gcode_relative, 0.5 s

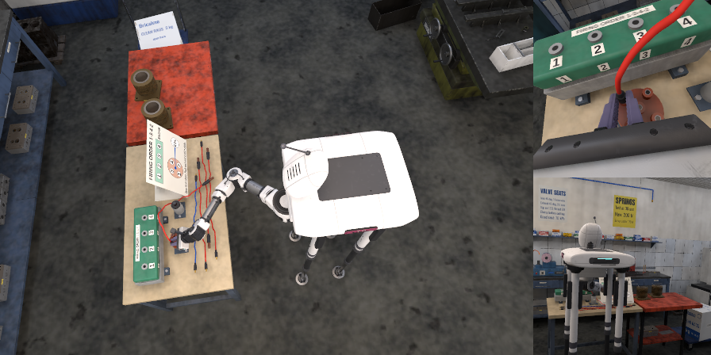R 854 22 121, 72 -6 -69, -7 -100 2, 15. Base. Camera 352 579 2018, -2 -42 -91, -99 12 -3

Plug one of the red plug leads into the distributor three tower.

G91 G1 X0.1 Y0.0 Z7.2 A0.1 B0.1 C0.2 S29.5
